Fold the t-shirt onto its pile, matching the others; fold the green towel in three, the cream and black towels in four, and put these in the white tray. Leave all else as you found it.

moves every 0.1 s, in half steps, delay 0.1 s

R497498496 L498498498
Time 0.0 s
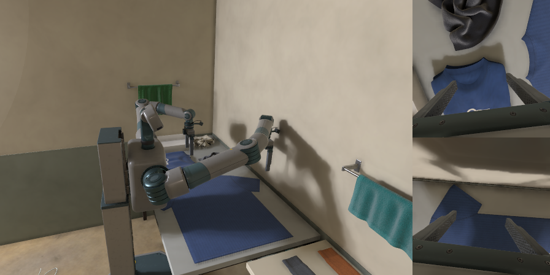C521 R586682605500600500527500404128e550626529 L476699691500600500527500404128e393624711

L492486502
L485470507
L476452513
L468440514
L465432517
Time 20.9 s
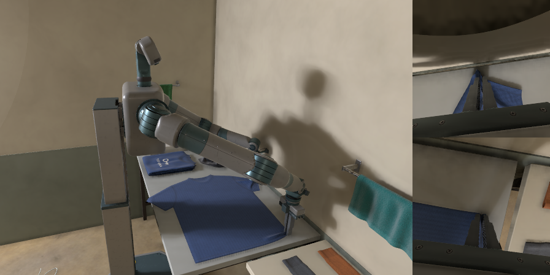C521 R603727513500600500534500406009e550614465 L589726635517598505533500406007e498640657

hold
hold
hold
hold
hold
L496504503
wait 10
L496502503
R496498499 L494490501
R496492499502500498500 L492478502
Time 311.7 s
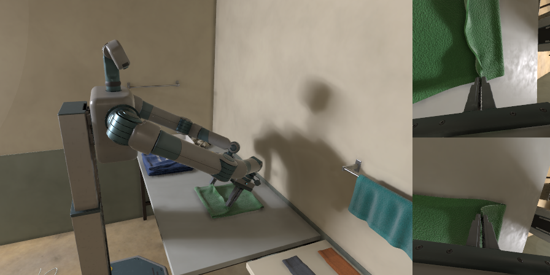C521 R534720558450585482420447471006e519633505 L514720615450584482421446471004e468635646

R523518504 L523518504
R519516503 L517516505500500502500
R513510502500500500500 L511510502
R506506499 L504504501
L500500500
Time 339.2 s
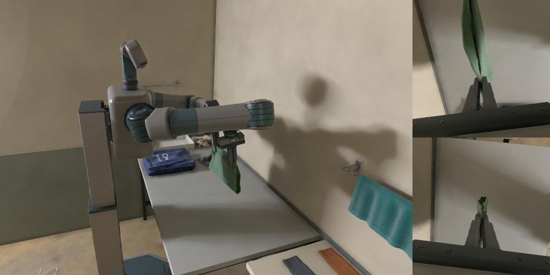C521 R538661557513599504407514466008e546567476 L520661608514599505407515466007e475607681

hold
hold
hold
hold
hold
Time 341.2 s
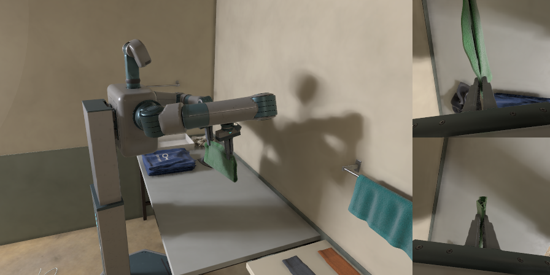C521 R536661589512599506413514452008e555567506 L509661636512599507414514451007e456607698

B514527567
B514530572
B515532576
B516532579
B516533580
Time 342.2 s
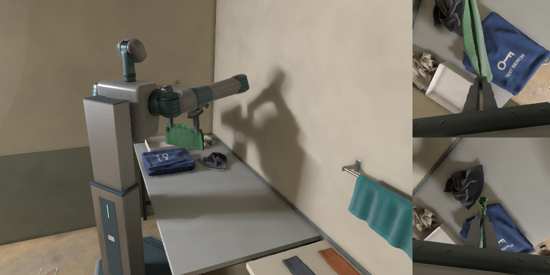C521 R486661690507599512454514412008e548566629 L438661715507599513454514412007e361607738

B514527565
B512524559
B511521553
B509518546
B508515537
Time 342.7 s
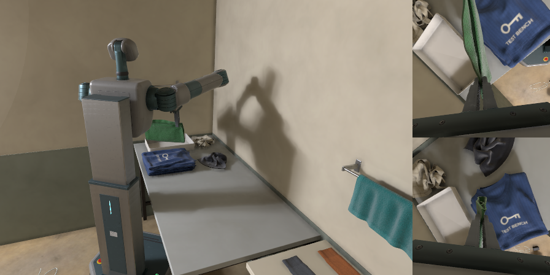C521 R451661720504599513475514404008e524566677 L398661733504599514476514404007e317607738

B506512528
R504498497 B505508520
B502504511
hold
hold
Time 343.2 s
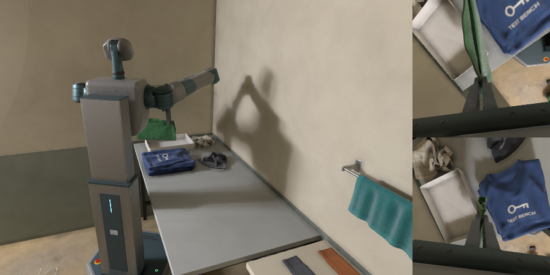C521 R437661729503599513483514402008e511566695 L383661737503599514483514402007e299607735

hold
hold
hold
hold
hold
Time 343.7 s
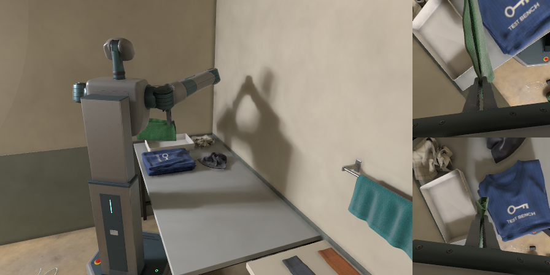C521 R437661728503599513483514402008e512567694 L384661737502599514483514402007e299607735

hold
hold
hold
hold
R500498502 L500498500
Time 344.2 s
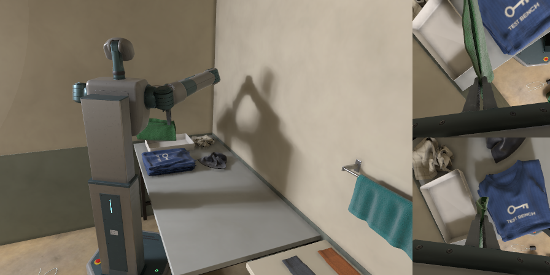C521 R437661728503599513483514402008e512566694 L384661737502599514483514402007e299607735

R505498515502494500500 L503498507502496500500
R511498535504490499500 L509498517504490499500
R516498554506486501500 L513498528504486499500
R521498567506482501500 L517498535506482499500
R526496581508478500500 L522498543506478501500
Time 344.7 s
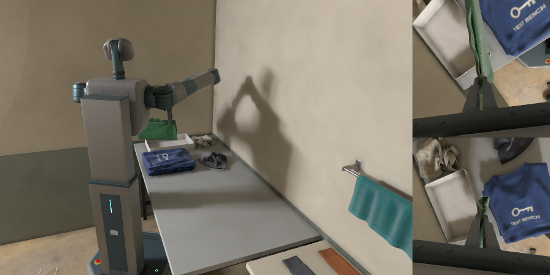C521 R439661734502599515488516402008e512567694 L386661740502599516488516402007e300607735

R528496592508474500500e502506500 L525498548508476500500
R530496606510472500500 L531498553510472500500
R532496614512470500500 L532498559510470498500
R533496620512468500500 L534498563512470500500e547482511
R531496620512468500500 L536498562512468500500e554466514
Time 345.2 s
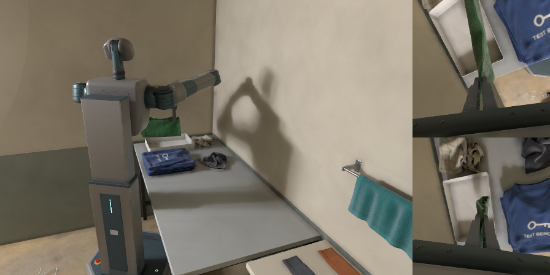C521 R445661754498598521506521402008e513569694 L391661751498598521506521402007e307607737

R528498617513468502500 L538498560513470502500e556466514
R527498611513470502500 L535498556511472502500
R523498599511474502500 L532498551508474500500
R519498588510476500500 L529498545508476500500
R514500575508480500500 L524498540508480500500
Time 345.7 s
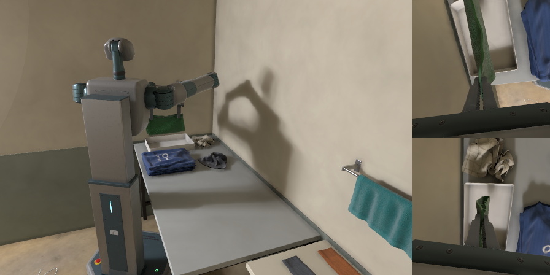C521 R451661777492596526525527407008e510573697 L399661763492596526525527407007e318602739

R512498563508484500500 L521498533506484501500
R508498541506488501500 L514498520
L508498509504494499500
hold
hold
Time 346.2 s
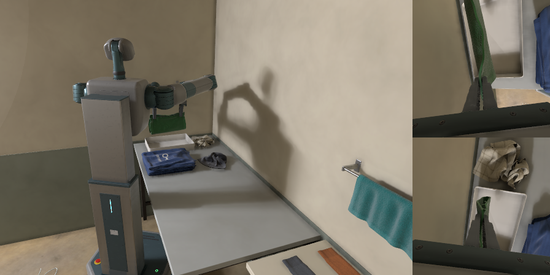C521 R453661787489595529533531411008e508577699 L402661769489595529533531411007e325601739

hold
hold
L498498498
hold
hold
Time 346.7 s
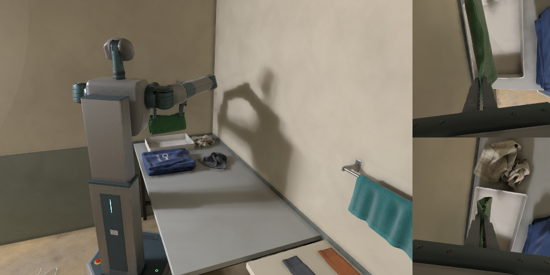C521 R453661787489595529533531411008e508577699 L402661769490595529533531411007e325602739

R495496497 L496496499
hold
hold
hold
hold
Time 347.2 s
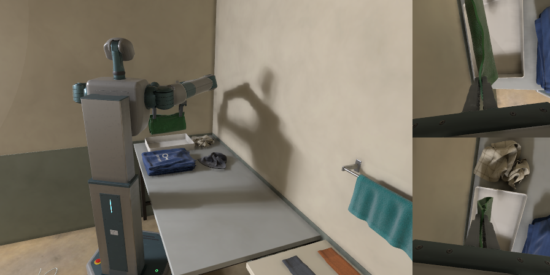C521 R453661787489595529533531411008e508577699 L402661769490595529533531411007e324602739

hold
hold
hold
hold
hold
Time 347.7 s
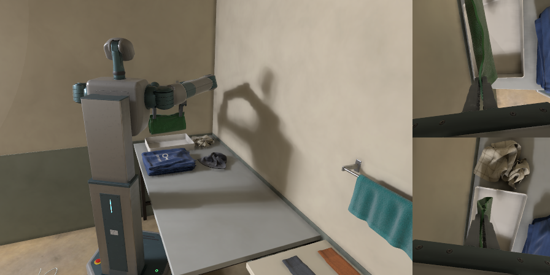C521 R453661787489595529533531411008e508577699 L402661769490595529533531411007e324601739

hold
hold
hold
hold
hold
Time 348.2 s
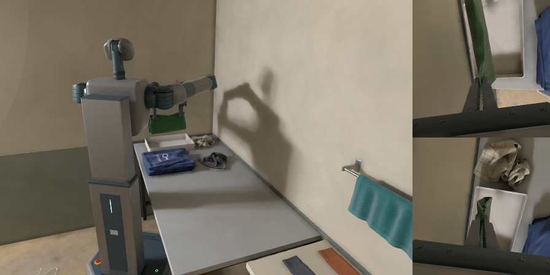C521 R453661787489595529533531411008e508577699 L402661769490595529533531411007e324601739

hold
hold
hold
hold
hold
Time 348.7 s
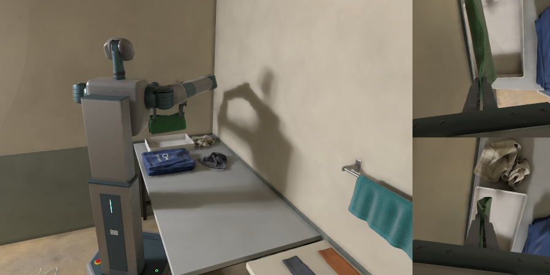C521 R453661787489595529533531411008e508577699 L402661769490595529533531411007e324601739

R495506507 L495506507
R494514520 L493514518
R491522528502500500500 L491522528502500502500
R490526532 L490526532
R488528535 L488530535
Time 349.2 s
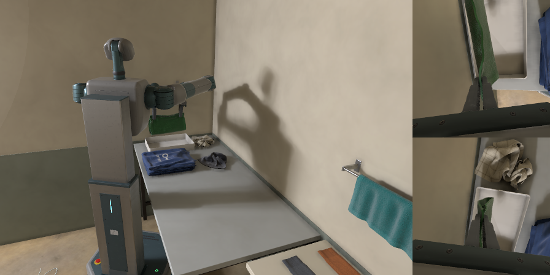C521 R452664791489595529533531411008e505579701 L401664772489595530533531411007e324602739

R488532535504500501500 L488534533502500502500
R488538535 L486538533
R488542535504500501500e460532524 L488542535504500501500
R490548534e460538524 L488548535
R488554533504500501500 L488554533504500501500e505526495
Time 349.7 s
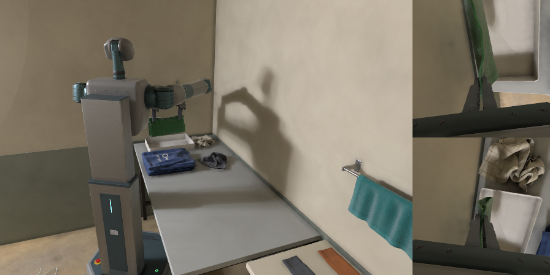C521 R450671798488594531533533411008e499584705 L399671779488594531532533411007e324605739

R490564531506500501500 L488564531504500501500e505532493
R488568531 L488568531506500501500e509530492
R490578524506500501500 L488576525506500501500
R491580516508500500500 L491582516507500503500
R500580498511500502500 L498582498509500502500
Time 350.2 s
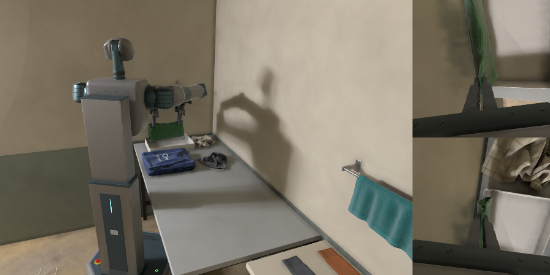C521 R448687805487593534532536412008e491595709 L397687786487593534532536412007e325613737

R506578478511500502500 L506580480511500502500
R513574461 L513574461
R517566450 L519566450
R519562441502498502500 L519560441
R521556437 L519556439
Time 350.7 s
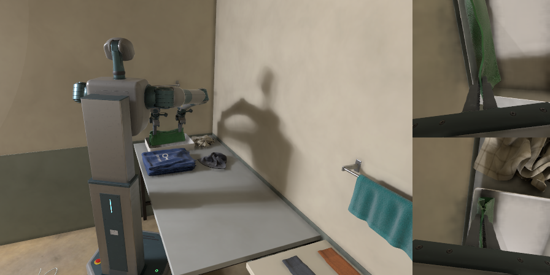C521 R450702798487592538532540414008e496603705 L399702779486592538532540414007e328623734

R521552437 L519552439
R519548439500500500500 L519548439e522532486
R518542444 L520544443498500500500
R516540446498500498500 L518540446
R517536450 L515536452498500498500
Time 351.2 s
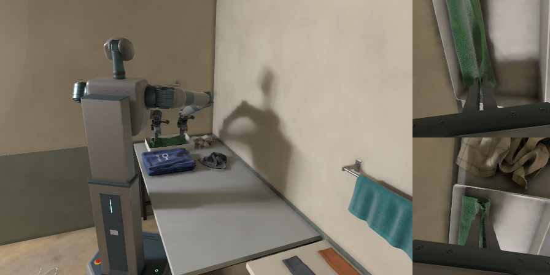C521 R454711788486591538532540414008e502606700 L403711769486592538532540414007e330628731

R514534455496500499500 L514534455498500498500
R514530459 L512530457498500498500
R511526459 L511528461498500498500
R511524461498500498500 L509526464
R510522466 L510522468498500498500
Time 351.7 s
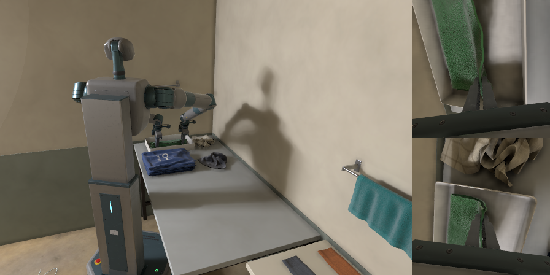C521 R457718780487592536532538413008e507609697 L406718761487592536532538413007e333634729

R508514476 L508514476
hold
hold
R497498496
hold
hold
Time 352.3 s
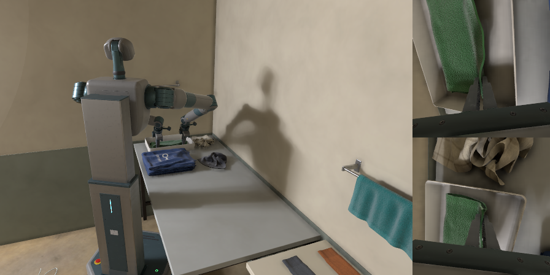C521 R458721776487593535532538413008e509610695 L408721757487593535532538413007e334636727

R498498492493500497510 L498498492494498499510
R499498486487498496517 L500498488489498496517
R502496479480498494500 L504496479480498494500
R505492473476500492500 L505494475476500492500
R508486468473500489500 L508486468471500489500
